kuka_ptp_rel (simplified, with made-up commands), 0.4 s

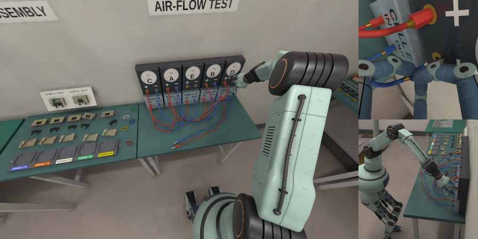R joints 29 39 78 46 25 -19, 656 -301 158, 62 -6 -78, 53 -71 47, 3, tips 0 -13 133, 0 2 125, -10 10 134. Torso joints 254. Base. Head -10 54. Camera 46 197 693, 58 -10 -81, -17 -98 0

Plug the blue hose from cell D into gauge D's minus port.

PTP_REL {A1 3.64, A2 1.56, A3 1.18, A4 25.51, A5 7.12, A6 -18.98}
GRIP(0.0)
SET_middle({middle_x -0.3, middle_y -2.0, middle_z -0.5})
